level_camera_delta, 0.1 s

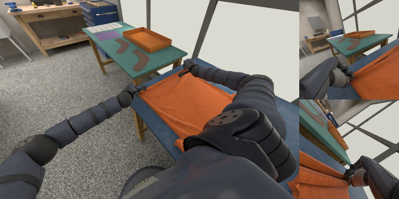R 296 501 760, 18 80 58, -26 -53 81, 0, tips 14 42 125, 23 49 125, 7 52 126, -10 43 56, -22 42 51. L -73 500 479, 35 85 39, 37 26 -89, 0, tips 12 -44 123, 22 -43 123, 7 -55 126, -10 -43 56, -22 -42 51. Base. Head -35 50. Camera 1323, 0 77 64, 100 0 0

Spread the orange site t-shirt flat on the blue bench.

R511501486500500500500t505535482i495484492m497483490r500500500l501499500 L510501486500500500500t507469484i497512494m498518491r500500500l500500500 B516500500
